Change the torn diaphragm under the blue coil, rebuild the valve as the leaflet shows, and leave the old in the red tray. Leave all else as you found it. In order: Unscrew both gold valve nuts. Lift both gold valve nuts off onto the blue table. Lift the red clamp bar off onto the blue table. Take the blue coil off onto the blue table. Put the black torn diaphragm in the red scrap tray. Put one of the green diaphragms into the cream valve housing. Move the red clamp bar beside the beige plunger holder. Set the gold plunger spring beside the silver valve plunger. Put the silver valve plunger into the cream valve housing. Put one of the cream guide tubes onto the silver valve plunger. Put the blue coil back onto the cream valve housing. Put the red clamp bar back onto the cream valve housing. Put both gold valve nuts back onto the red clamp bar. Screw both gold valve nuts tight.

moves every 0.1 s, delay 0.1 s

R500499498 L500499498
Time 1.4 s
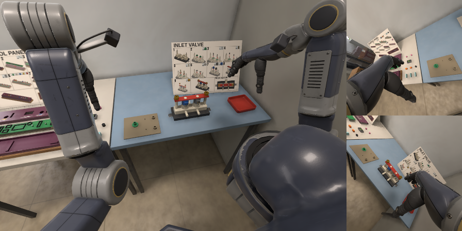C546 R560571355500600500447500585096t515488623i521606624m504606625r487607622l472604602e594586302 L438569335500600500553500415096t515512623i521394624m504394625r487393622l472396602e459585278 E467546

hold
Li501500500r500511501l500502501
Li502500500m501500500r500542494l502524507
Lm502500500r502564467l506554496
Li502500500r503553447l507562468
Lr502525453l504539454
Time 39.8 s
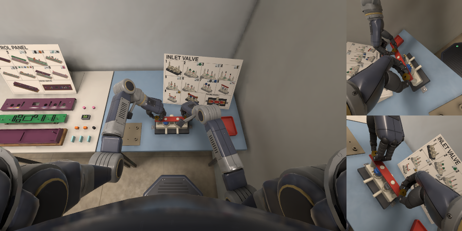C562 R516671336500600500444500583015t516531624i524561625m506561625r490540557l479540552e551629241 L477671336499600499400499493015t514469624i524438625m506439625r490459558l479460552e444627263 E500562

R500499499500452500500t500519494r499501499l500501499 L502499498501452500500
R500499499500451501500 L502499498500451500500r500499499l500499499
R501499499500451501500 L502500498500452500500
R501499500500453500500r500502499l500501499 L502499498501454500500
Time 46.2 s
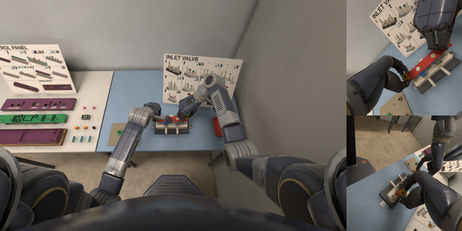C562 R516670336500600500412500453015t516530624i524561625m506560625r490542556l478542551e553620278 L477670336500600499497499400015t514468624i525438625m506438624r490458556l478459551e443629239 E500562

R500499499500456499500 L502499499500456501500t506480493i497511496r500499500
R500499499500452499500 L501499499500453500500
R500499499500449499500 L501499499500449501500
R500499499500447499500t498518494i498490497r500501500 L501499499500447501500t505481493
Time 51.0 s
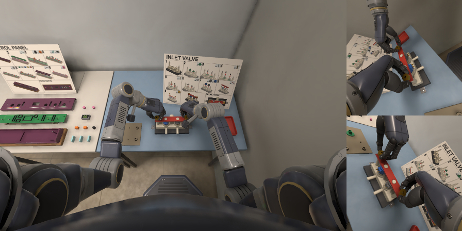C562 R516670336500600500432500573015t516531624i525561625m505561625r490541558l479540552e551629244 L477670336500600500403500477015t514469624i524439626m505440625r490459558l479459552e444628258 E500562

R500500500500451500500 L501500498500452500500
R500499499500451500500r500501499l500501499 L501500498500453500500t505479493i498513495r500499499
R500499499499453500500 L501500498500454500500
R500500499499456500500 L501500498500457501500
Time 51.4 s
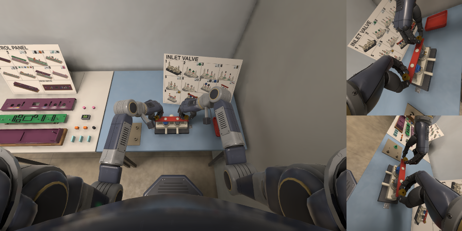C562 R516670336500600500401500510015t516531624i525561625m506561625r490542556l478541551e552626262 L477670336500600499443500418015t514469624i525439626m505439625r490458557l478458551e444629241 E500562

R500499499499458500500 L502500498500459501500
R500499499499459500500 L502500498500460501500
R500499499500459500500 L502500498500460501500
R500499499500458500500 L502500498500459501500
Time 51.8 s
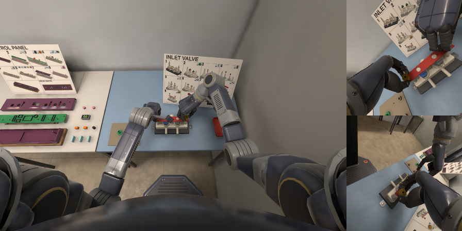C562 R516670336500600500413500451015t516531624i525561625m506561625r490542556l478542551e554619279 L477670336501600499501499400015t514469624i525439626m505439625r490458557l478458551e443629239 E500562

R500499499499455499500t498521493r500501499 L501500498500456501500t506479493r499499499
R500499499499451499500 L501500499500453501500
R500499499500448500500 L501500499500449501500
R500499499500447499500t498518494i497489497m500493497 L502499499500448501500t505482494i497512496m500507497
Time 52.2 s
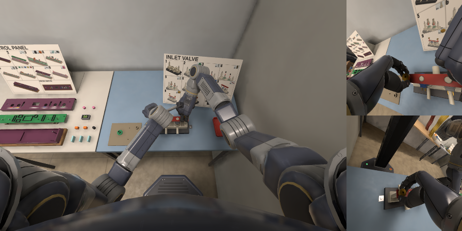C562 R516670336499600501477500403015t515531624i525561625m506561625r490543556l478542551e549609294 L477670336501600501573500432015t514469624i525439626m505439625r489457556l478458551e447629252 E500562

R500499499499464499500t499508498i499496499m500497499 L502499499499465501500t502492498i499505499m500503499
R500499499499488499500t501499500i500501500m500501500 L501499499499488501500t500501500i500499500m500499500
R500499498500516499500t501498500i500501500m500501500 L501499499499517501500t500502500i500498500m500498500
R500499498500540499500t500496500i500502500m500502500 L501500499499541501500t500503500i500497500m500497500
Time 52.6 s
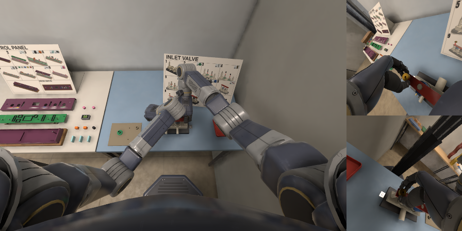C562 R516670336500600500479500402019t515529625i525564626m506563625r490543556l478542551e546606296 L477670335500600499574499433019t514471624i525437626m505437625r489457556l478458551e450628257 E500562

R501499498500551499500t500496500i500503500m500503500 L501500498500552500500t500504500i500496500m500496500
R501499498500553500500t500494500i499507499m500507500r500498504l500499503 L501499498500553500500t500506500i500492500m500493500r501502503l501502502
R501499499500549500500t500496500r500499504 L500499498501549500500t501504500i499494499m501494500r500501503l501503503
R501500499500543500500t500498500i499503500r500498507l501498506 L500499499501544500500t501502500m501497500r500502507l500502505
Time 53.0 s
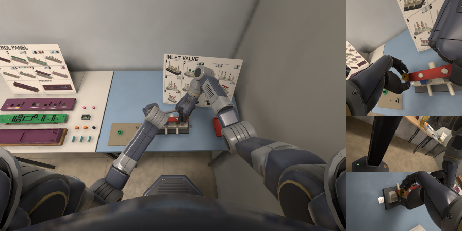C562 R516670336500600500422500437030t515524625i524569625m506569625r490541558l478541553e553617283 L478670335500600499516499401030t514476624i525431626m506431625r490459558l479460553e443629241 E500562

R500500499500540500500r500500504 L500500500501541500500r500500504l500501504
R500500499500540500500l500500503 L499500500500540500500r500501503
R500500499500540500500r500500502l500500502 L499500499500540500500r500500502l501500502
R500500499500541500500l500500502 L500499499501542499500r500500502
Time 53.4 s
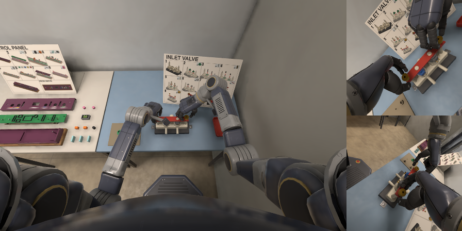C562 R516670336500600500400500494031t515524624i524569626m506570625r490541563l478540557e553625266 L477670335499600499456499410031t515477624i524430625m506430625r490459563l478461557e444629239 E500562

R500500498500544500500r500500502l501499502 L500500499500545499500i500501500r500500502l501500502
R500500498500546500500r500500502 L500500500500547500500r500500502l500500502
R499500499500548499500 L500499500500549500500
R499499499500549499500 L500499499500550500500
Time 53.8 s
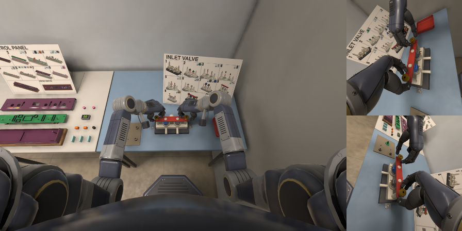C562 R516670336500600499420500560031t515524624i524569626m506570625r490541565l479539559e551629248 L478670336499600500409500460031t515477624i524431625m506430625r490459565l479461559e444629253 E500562

R499499499501546500500 L500499499500547500500r500501501
R499500499501542500500 L500499499500543500500
R499500498500540500500 L500500499499541500500
R499500499500540500500 L500500499499540500500
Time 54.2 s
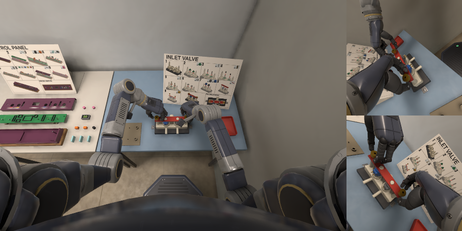C562 R516670336499600500481500598031t515524624i524569626m506570625r490541565l479539559e551629238 L478670336500600500406500533031t515477624i524431625m506430625r490460566l478461559e443624271 E500562

R499500499500540499500 L500499499500540500500
R499500499500542499500 L500499499500542500500
R500500499500546500500 L500500499500546500500
R500499500500550500500t500505500i500494500m500495500 L500499499500549500500t500495500i500504500m500504500
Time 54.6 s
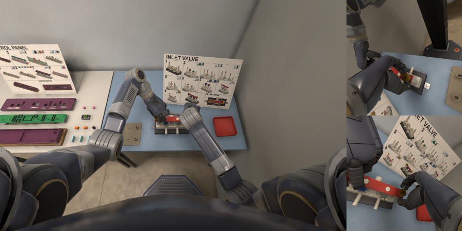C562 R516670336499600500537500593031t515524624i524569626m506570625r490541565l479539559e551629245 L478670336500600500439500579031t515477624i524431625m506430625r490460566l478461559e444615287 E500562

R500499500500553499500 L500499499500551500500
R500499499500548499500t500505500i500493500m500495500 L500499499500546500500t500495500i500504500m500504500
R500499498499528499500t500505500i500493500m500495500 L500499499500527500500t500495500i500504500m500504500
Rt501500500i500493500m500495500 Lt500495500i500504500m500504500
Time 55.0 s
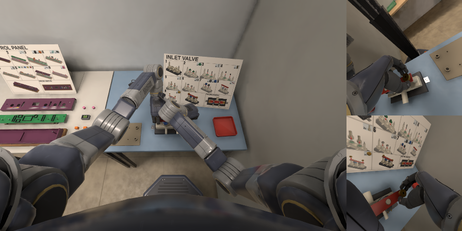C562 R516670336500600501585499553021t515528625i524562626m506564625r490541565l479539559e543627260 L477670335500600500496500600021t515471625i524435625m506435625r490460566l478461559e449608295 E500562

R501500498499501500500i499497500m500495500 Lt500500499i500504500m500504500
Rt500504499i499496499m500499500 L501499498t500501499i500505500m500499500
Rt501514497i498493497m500497498r500500499l500500499 Lt501492498i499502499m500502499
R499500498499499500500t501521494i498489496m500494497r500500497l500500497 Lt501483496i499504498m500505498r500500497l501499498
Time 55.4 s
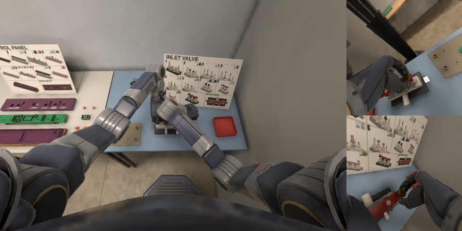C562 R516670336500600501585500553018t515528625i524561626m506562625r490541565l479539559e543626260 L477670335500600500497500600019t515472624i524439626m506437625r490460566l478461559e449608296 E500562

R500499499500483500500t502523492i498487495m499491495 L500499499501484500500t501482496i499504498m500507498
R500499499500461500500t501516495i498489496m499494497r500500497 L501499498500461500500t500488498i499504499m500504499r500500497l501499497
R500498498500451500500t502516495r500500497l501501497 L501498497500450500500t501488497i499506499m499505498r500500497l501500497
R501498498500450501500t502518494i497489496m500494497 L501498497500449500500t502485495i498507498m499506497r500500497
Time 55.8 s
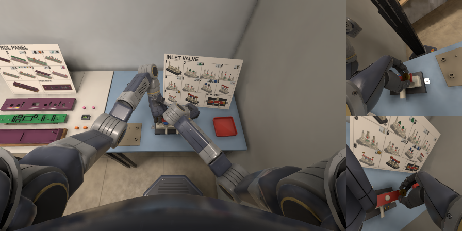C562 R516670335500600499552500586015t515530624i525560626m505561625r490541562l479539556e549629249 L478670335500600500452500588017t514470625i524438625m506438625r490460563l479460556e445613289 E500562

R501498499500452501500t501520494i497487496m500492497r500500497 L501498498500452500500t503482494i498507498m499507497r500500497l500500498
R501498499501456500500t501521493i497486495r499500497l500500498 L501498498500456500500t504479493i498508497m500507497r500500497l500500498
R501498499501458501500l500500498 L501498498501458499500t504478492i498509497m500508497l500500498
R501498499501459501500r500501498 L501498498501459499500r500499497l500499498
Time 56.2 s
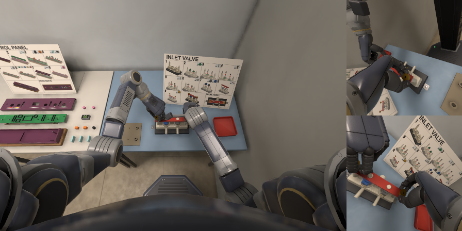C562 R516670335500600499486501599015t516531624i525560626m505561625r490540558l479540553e552629239 L478670335500600500407500537016t514469624i524438625m506439624r490460559l479460554e443622274 E500562

R501497499501460501500 L501498498500459500500l500499498
R501497500501459501500t500520493m501491496r500501499l500501499 L501498498500459500500
R501499500500455500500 L502499498500456500500
R500499500500451500500r499501499 L502499499500452500500t503480493i499510496r500499499l500499499
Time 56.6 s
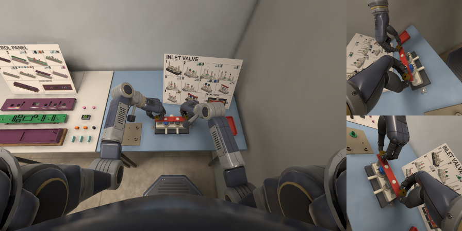C562 R516670336501600500430500571015t515531624i525560626m506561625r490541557l479541552e551629244 L477669336500600500403500474015t515468624i523438625m506438625r490459557l478459552e444628257 E500562

R500499500499451501500 L501499499500451500500
R501498499499452501500r500501499l500501499 L501499498501452501500
R501498499500454501500 L502499498501454501500r499498499
R500498499500456500500 L502499499501457500500
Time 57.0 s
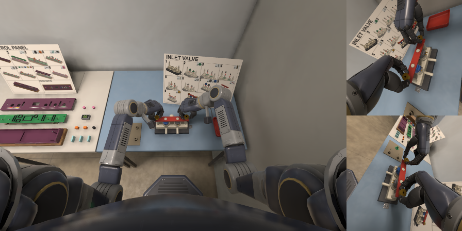C562 R516669336500600501400500507015t515531624i525560626m506561625r490542556l478542551e552626262 L477669336500600499445499417015t515468624i524438625m506438625r490458556l478458551e444629241 E500562

R500499499499458500500 L502499499501459500500
R500499499499459500500 L502499499500459500500
R500498499499458500500 L501499499500459500500
R500498499499456499500 L501498499501457501500
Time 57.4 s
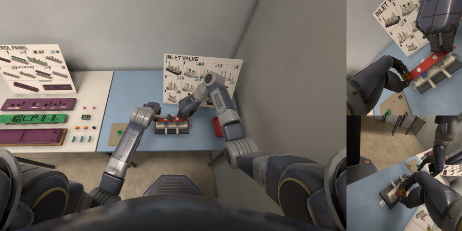C562 R516669336500600500420500440015t515531624i525560626m506561625r490542556l478542551e553619280 L477670335501600499512499401015t515468624i524438625m506438625r490457556l478458551e443629240 E500562

R500498499500454499500 L501498499501454501500
R500497499500456500500 L501497499501456501500
R500492499499474500500 L501492499500474501500
R500488498500494500500 L501488498500493501500
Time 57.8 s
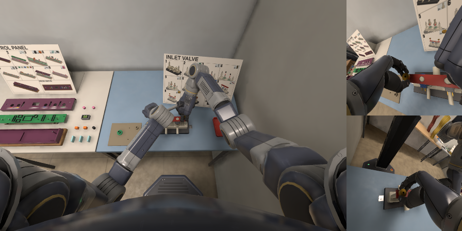C562 R516667336500600500458500409015t515531624i525560626m506561625r490542556l478542551e550610291 L477667335501600500558500418015t515468624i524438625m506438625r490457556l478458551e446629250 E500562

R500488493500506500500 L501488493500506501500
R501491486500512500500t500514496i497490497m500494498r500501500 L501490487500512500500
R501494478500516500500 L500494479500516500500
R500498472500518500500 L500498473500518500500
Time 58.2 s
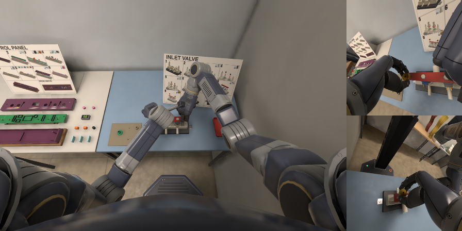C562 R516664330500600500445500417016t514530624i525560626m506562625r490543556l478542551e552616284 L477664330500600500544500410015t515468624i524438625m506438625r490457556l478458551e443629243 E500562

R500500471500519500500 L500499470500519500500
R501500472500519500500 L500500471500519500500
R501502473499519500500 L500503474500518500500
R500506476499519500500t501517495i498488496m500493497 L500506477500518500500
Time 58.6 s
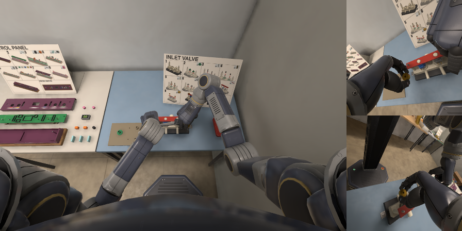C562 R516665319500600500423500436016t514530624i524560626m506562625r490543556l478542551e554625267 L477665319500600500517500401015t515468624i524438625m506438625r490457556l478458551e438627228 E500562

R500510481500518500500t502519494i497487495m500492496 L501510480500519500500
R500514485500518500500t502517495i497489496m500493497 L500513484500519500500
R500518488500519500500t502515496i497490497 L500517489500518500500i497511497m500509496
R500521492500519500500m500494498 L500521492500518500500
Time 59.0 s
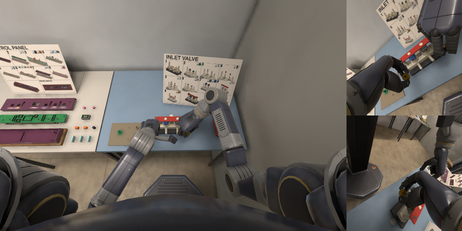C562 R516671312500600500408500461016t514530624i524560626m506561625r490543556l478542551e553628253 L477671312500600499489499401015t515468624i524438625m506438625r490457556l478458551e435624218 E500562

R500524496500518500500 L500525495500519499500
R500527498500518500500t501516495i498489496 L500527498501519499500
R500528499500518500500t502518494i497488495m500493497 L500528500501518500500
R500528499501518500500t502520493i497487495m500491496 L500528499500518500500
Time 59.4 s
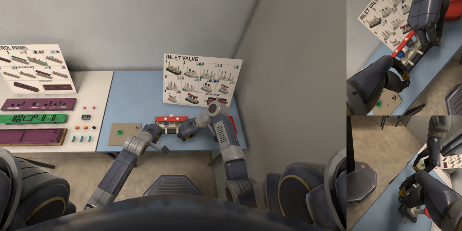C562 R516682311500600499401499488015t514530624i525559626m506562625r490543556l478542551e551629244 L478683311500600500461500408015t515468624i524437625m506438625r490457556l478458551e434623217 E500562

R500528499501519500500t502521493 L500527499500519500500
R500526498501518500500 L500526499501518500500
R500521498500514500500 L500521499501514500500
R500514499500509500500 L500514499500510500500
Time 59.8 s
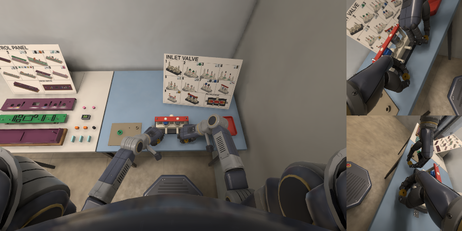C562 R516695311499600499401500515015t514530624i524560626m506561625r490543556l478542551e550629237 L478695311500600500438500422015t515468624i524437625m506438625r490457556l478458551e433625221 E500562

R500507500501505500500t502518495i497488496m500493497 L500507499
Rt502515496i498490497m500494498
hold
Ri498490496
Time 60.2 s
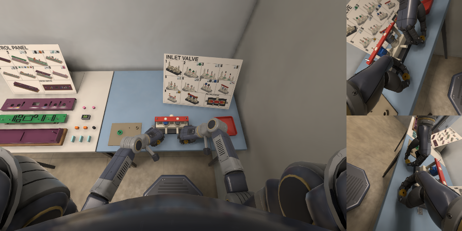C562 R516696311499600500402499518016t514530624i525560626m506562625r490543556l478542551e550629236 L478696311500600500436500423015t515468624i524437625m506438625r490457556l478458551e433625222 E500562

R500500498 L500500499
R500505498 L499503499
R500509498 L499505499
R500506498 L499506499
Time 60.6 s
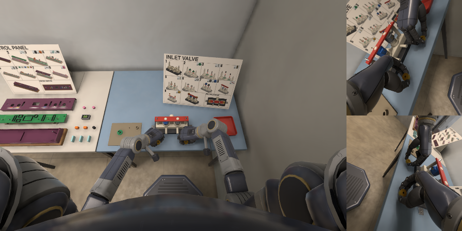C562 R516698311499600500402500518016t514530624i525560626m506562625r490543556l478542551e550629236 L477697311500600500436500423015t515468624i524437625m506438625r490457556l478458551e433625223 E500562

Rt501511497i498493498m500496498 L499505499t501486496i499509497m500506497
R500500499t500503499i499498499m500499499 L500503499t500496499i500503499m500502499
Rt500499500i500501500m500501500 Lt500501500i500499500m500499500
Rt500498500i500502500m500502500 Lt500502500i499497500m500498500
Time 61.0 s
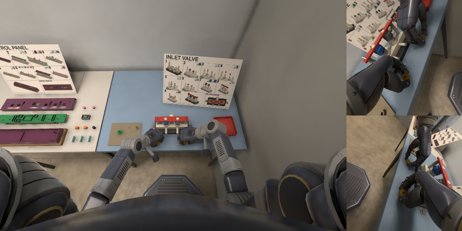C562 R516699311499600500402499518018t514529624i525561626m506563625r490543556l478542551e550629236 L477699311500600500436500423017t515470624i524437625m506438625r490457556l478458551e434625223 E500562

Rt500497500i500503500m500503500 Lt500503500i499496500m500496500
Rt500496500i500505500m500504500 Lt500504500i500496500m500495500
Rt501492500i499511500m500509500r500500503l500499501 Lt500508500i500492500m500491500r500501502l500500503
Rt501495500m500507500r500498506l501498505 Li500494500m500494501r500502506l500501504
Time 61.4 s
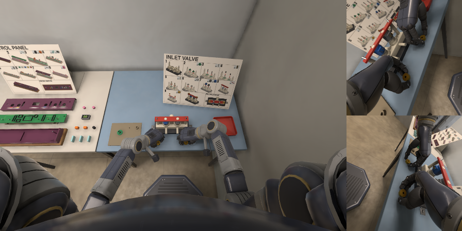C562 R516699311499600500402499518028t514524625i525566626m506568625r490543556l478542551e550629236 L477699311500600500436500423028t515474624i524431626m506432625r490457556l478458551e433625223 E500562

Ri499506500r500498504l500498504 Lr500502505l501502506
Rr500498506l501498504 Lm501499500r500503504l501501503
R500497499l500499505 L500498499r500502503
R500489499r500499504 L500489499r500501503l500500502
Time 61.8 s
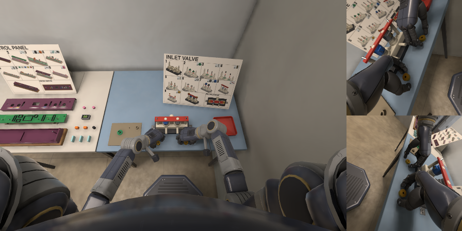C562 R516698311499600500402499518036t515521624i524573626m506572625r490541564l479539556e550629236 L477698311500600500436500423036t514479624i523427625m506428625r490461562l478460556e433625223 E500562

R500482499 L500478499
R500481499500502500500 L500467500500496499500
R500484499499504500500r500500501 L500460499499491498500r500499502l500500501
R500482499499509500500 L499455499499488497500e496497492
